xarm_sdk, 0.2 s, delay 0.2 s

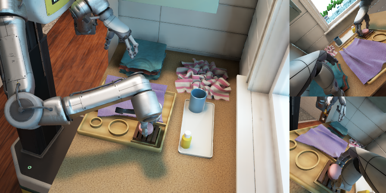R 559 -239 50, 0 0 -100, -9 100 0, 44, tips 13 19 134, 26 81 135, 7 79 135, -11 47 60. L 335 43 130, 0 0 -100, -100 0 0, 104, tips 9 10 133, 26 -112 135, 6 -113 135, -11 -43 72. Base. Camera 782 -1023 943, -21 70 -68, 94 33 5
right.set_servo_cartesian([559.0, -239.4, 49.8, 179.9, 0.1, -174.7])
right.set_gripper_position(364)
right.move_thumb(13.4, 19.5, 134.3)
right.move_index(25.6, 80.8, 135.4)
right.move_middle(6.6, 79.3, 135.1)
right.move_ring(-10.8, 46.9, 60.4)
left.set_servo_cartesian([334.7, 43.2, 129.6, 179.9, 0.1, -90.0])
left.set_gripper_position(850)
left.move_thumb(8.7, 10.1, 133.0)
left.move_index(25.8, -112.4, 134.9)
left.move_middle(6.5, -112.6, 135.3)
left.move_ring(-11.1, -43.3, 71.8)
base.move(0.0, 0.0, 0.0)

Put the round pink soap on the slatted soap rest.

right.set_servo_cartesian([559.1, -240.1, 45.9, 180.1, 0.1, -174.7])
right.set_gripper_position(380)
right.move_thumb(13.5, 18.4, 134.1)
right.move_index(25.7, 81.8, 135.4)
right.move_middle(6.6, 80.4, 135.1)
right.move_ring(-10.8, 47.0, 60.4)
left.set_servo_cartesian([334.8, 43.3, 129.5, 179.9, 0.1, -90.0])
left.move_thumb(8.8, 9.9, 133.1)
left.move_index(25.9, -112.5, 134.8)
left.move_ring(-11.1, -43.2, 72.2)
